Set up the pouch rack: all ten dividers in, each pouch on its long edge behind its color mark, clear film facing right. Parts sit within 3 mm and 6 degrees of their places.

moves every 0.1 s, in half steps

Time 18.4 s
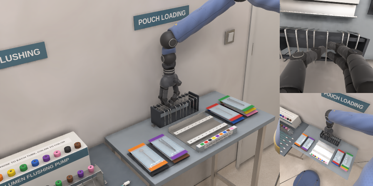C526 R528688602500600500418500443001t500488677i515511679m485511679e621547619

Rt500501499i500499499m500499499
Rt500504498i500497498m500497498
Rt500507496i500495497m500495497
R501494498t500509496i500493497m500493497
R501478498i500494498m500494498
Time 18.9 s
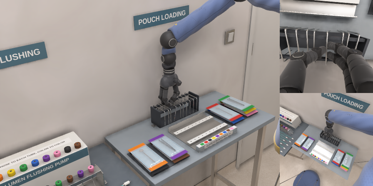C526 R528688602500600500418500443000t500491675i515509677m485509677e621547619

R499456497e507478500
R499428497m500497499e514458499
R499406497t500504499i500497499m500497499e517450499
R500394493e518446497
R498402480e515448495
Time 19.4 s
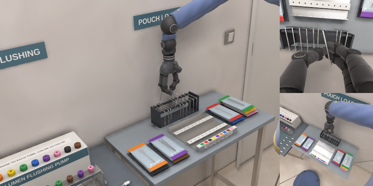C526 R528667602499600501418500443000t500494675i515507677m485507677e625535619

R495436446i500496499m500496499e493470491
R491476409t500504498e474490489
R491502390e457508486
R494508389t500505498e457512486
R508516393e467512490
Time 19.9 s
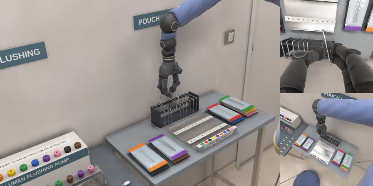C526 R526663578500600501418500443000t500494675i515506677m485506677e619531616

R525530399e475522495
R542542409i500496498m500496498e484530500
R551550421e491536504
R554552428e492540505
R551550433e492544505
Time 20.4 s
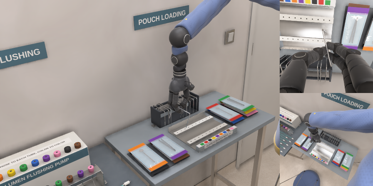C526 R538676557500600501418500443000t500494675i515506677m485506677e613538615

R541544447e492538502
R529538463e497532505
R517530480e498530503
R511526490e503524507
R505516496e506514506
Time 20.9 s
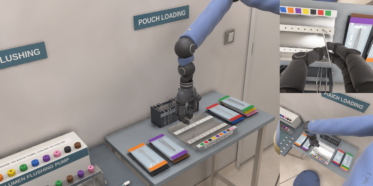C526 R543685550500600500418500443000t500494675i515506677m485506677e611546615

Re503506502
hold
hold
hold
hold
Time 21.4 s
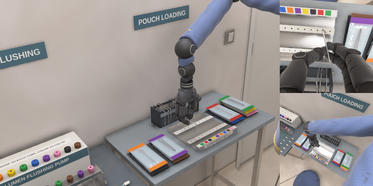C526 R543685550500600500418500443000t500494675i515506677m485506677e611546615

hold
hold
hold
R501480503500504500500
R500462507500508500500
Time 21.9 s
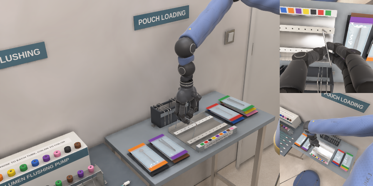C526 R543683551500600500417500445000t500494675i515506677m485506677e611546615

R500450516500510500500
R499450525500512500500e532468509
R495454544500512500500
R493460559500512500500
R492470565500512500500
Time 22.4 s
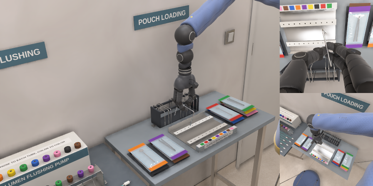C526 R542672562500600500411500454000t500494675i515506677m485506677e620538618

R491472567500512500500
R491472567500512500500e536486510
R491474567501512498500
R488476567503510499500
R484480567502510501500
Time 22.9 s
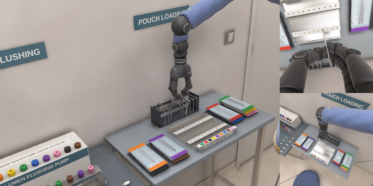C526 R540666581500600500407500463000t500494675i515506677m485506677e629535620

R477486563502508501500
R473492558500508500500e498500499
R467496555500508500500
R465498551502506501500
R471500541503504499500
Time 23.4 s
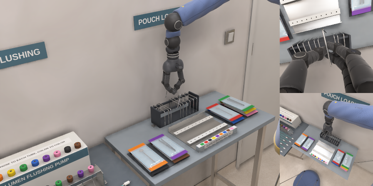C526 R532665596500600499405500469000t500494675i515506677m485506677e629535620

R478498529
R489496514502502501500
R496496502
hold
hold
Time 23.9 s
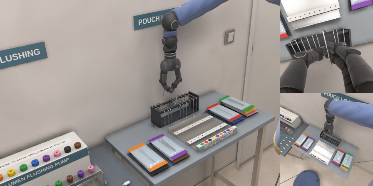C526 R530665600500600500404500470000t500494675i515506677m485506677e628535620

R501510498
R500524500e493514500
R499534502
R499534502
R499534502
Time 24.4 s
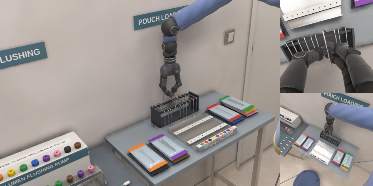C526 R530673601500600500404500470000t500494675i515506677m485506677e626539620

R496534502
R495536504
R495538504
R495536504e485524498
R495536504e483524497
